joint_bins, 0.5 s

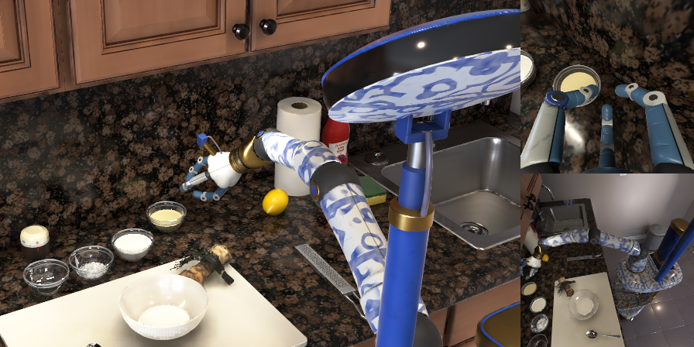R joints 11 59 1 48 52 45 33, 840 -4 92, 65 45 -61, 39 -89 -25, 30, tips 0 -23 146, 20 11 147, -20 12 146. Torso joints 519. Camera -767 849 1100, 74 -48 -47, -53 -85 3

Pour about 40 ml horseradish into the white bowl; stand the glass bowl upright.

125 136 124 117 128 130 148 54 128 128 128 128 128 128 128 128 128 128
